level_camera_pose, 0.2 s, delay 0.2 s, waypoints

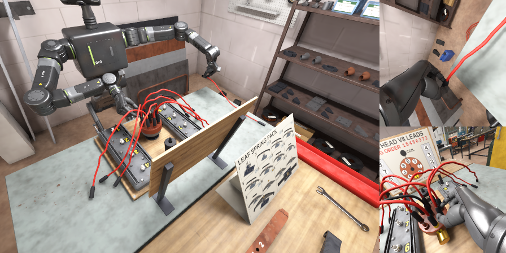R -234 592 715, 79 61 -8, -7 -4 -100, 10, tips 15 30 124, 15 65 125, 7 45 64, -10 42 57, -22 41 51. L 147 632 1212, -51 83 21, -76 -32 -57, 3, tips 16 -33 124, 16 -58 125, 7 -45 63, -10 -43 56, -22 -42 51. Base. Camera 764, 3 68 73, 100 -5 0
R441648429579561492493496400010t500500500i500500500m500500500r500500500l500500500 L537658553449583521424468443003t500500500i500500500m500500500r500500500l500500500 B500500500

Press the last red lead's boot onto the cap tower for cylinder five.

R427643422566575495498494400017t500494501i500505501m499499508r500498506l501499504 L533641551443582494427447457000t504466482i507534481m500501500
